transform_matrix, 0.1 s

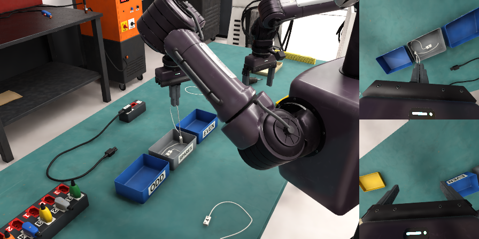R 484 -173 168, 0 0 -100, 0 100 0, 110. L 539 144 179, -1 0 -100, 8 100 0, 0. Base. Camera -266 650 685, 72 -47 -52, -55 -83 -1
right matrix: -1.000 0.000 -0.003 0.484 0.000 1.000 0.000 -0.173 0.003 0.000 -1.000 0.168; gripper: 0.110
left matrix: -0.997 0.082 -0.006 0.539 0.082 0.997 -0.003 0.144 0.006 -0.003 -1.000 0.179; gripper: 0.000
base: 0.000 0.000 0.000

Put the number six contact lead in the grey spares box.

right matrix: -1.000 0.001 -0.002 0.483 0.001 1.000 0.000 -0.173 0.002 0.000 -1.000 0.168
left matrix: -0.994 0.108 0.000 0.526 0.108 0.994 -0.007 0.161 -0.001 -0.007 -1.000 0.173
